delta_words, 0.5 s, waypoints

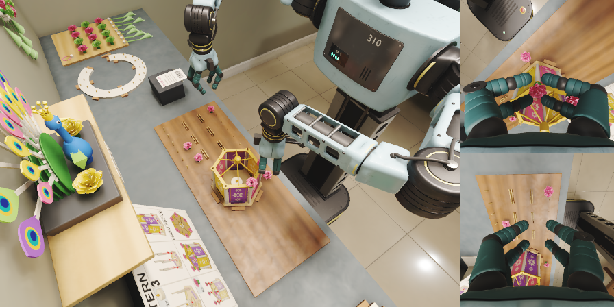R -83 579 668, 0 100 0, 85 0 53, 25, tips 19 -20 131, 19 21 131, -19 21 131, -19 -21 131. L 111 631 392, 2 100 0, -14 0 -99, 11, tips 19 13 109, 19 -14 109, -19 -14 109, -19 13 109. Base. Camera 789, 0 83 56, 100 0 0

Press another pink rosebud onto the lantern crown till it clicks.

R right 0 open 1t500500500i500500500m500501500r500499500 L down 8 tipleft 1 close 11t500492500i500509500m500509500r500491500
